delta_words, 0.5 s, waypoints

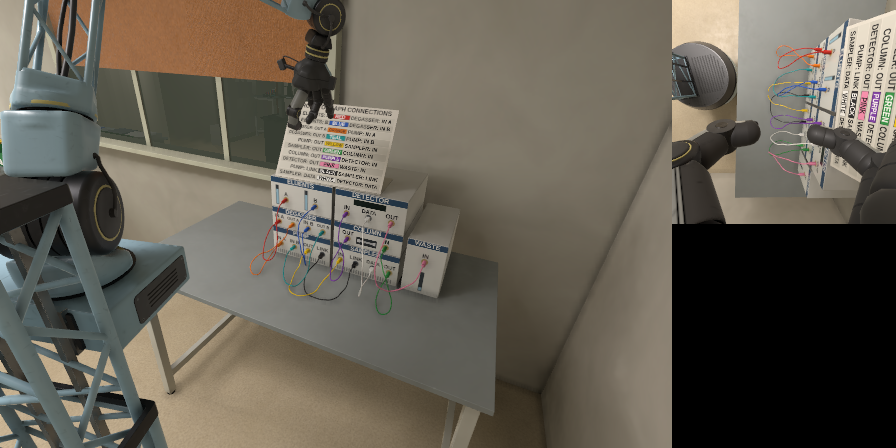R -87 178 977, -21 96 18, 38 -9 92, 49, tips 0 -37 158, 30 125 157, 0 35 160, -30 125 157. Base. Camera 774, 2 45 89, 100 -4 0

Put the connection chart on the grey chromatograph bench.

R up 93 open 1t500500500i500500500m500501500r500500500
